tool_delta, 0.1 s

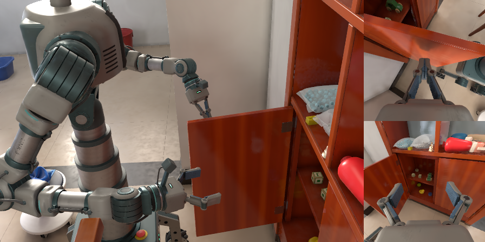R 23 628 694, 90 15 42, 42 2 -91, 96. L 47 716 1139, 35 76 -54, -90 10 -43, 0. Base. Camera 1433, -4 53 85, 100 8 0

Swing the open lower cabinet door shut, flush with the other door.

R500500500500500500500 L500500500500500500500 B500500500
